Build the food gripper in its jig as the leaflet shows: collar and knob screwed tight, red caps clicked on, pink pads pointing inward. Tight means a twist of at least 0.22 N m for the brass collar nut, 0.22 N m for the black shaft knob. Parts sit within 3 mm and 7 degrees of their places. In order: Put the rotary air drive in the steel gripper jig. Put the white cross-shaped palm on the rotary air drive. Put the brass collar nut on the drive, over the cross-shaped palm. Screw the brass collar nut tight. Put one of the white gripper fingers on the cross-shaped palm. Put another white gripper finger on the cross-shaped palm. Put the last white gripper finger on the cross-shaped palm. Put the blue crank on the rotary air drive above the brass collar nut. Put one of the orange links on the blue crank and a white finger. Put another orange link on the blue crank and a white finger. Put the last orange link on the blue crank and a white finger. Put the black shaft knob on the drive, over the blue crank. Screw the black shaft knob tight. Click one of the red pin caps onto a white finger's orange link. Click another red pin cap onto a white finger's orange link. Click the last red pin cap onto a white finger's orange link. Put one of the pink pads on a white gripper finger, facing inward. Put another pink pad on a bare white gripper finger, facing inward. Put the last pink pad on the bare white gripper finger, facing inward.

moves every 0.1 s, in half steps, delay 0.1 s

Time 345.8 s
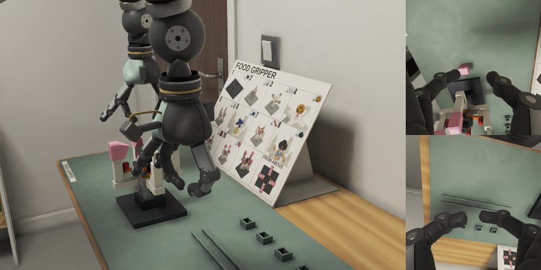C519 R490576400500600500435500576014t500483629i523602629m500515631r477602629e477481331 L461578517499600499596501526036t500528645i523402633m500474646r477399631e402481553

L518544612501418498500e485542522
L518546617503416499500e492540516
L518546617503416499500
L519546615503416499500
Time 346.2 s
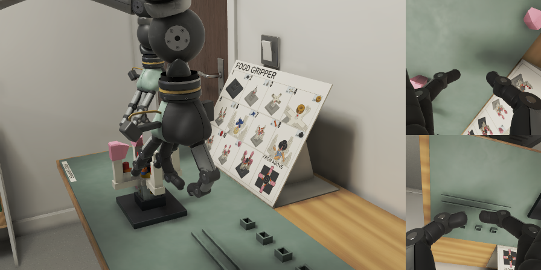C519 R489575400500600500435500576014t500483629i523602629m500515631r477602629e477481331 L465589543499600499562501578036t500528645i523402633m500474646r477399631e398489559

L518546612503418499500
L518544612503418499500
L515538595503430499500
L511530567503450499500
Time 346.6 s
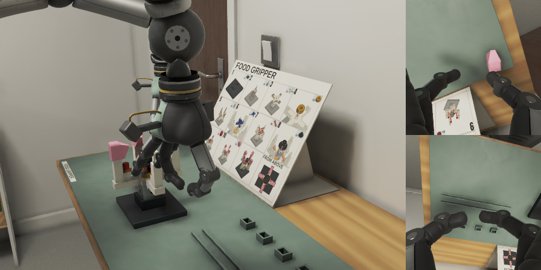C519 R489575400500600500435500576014t500483629i523602629m500515631r477602629e477481331 L470599568499600499504501600036t500528645i523402633m500474646r477399631e401499559

L507520537503472499500
L503506512501488498500
hold
hold
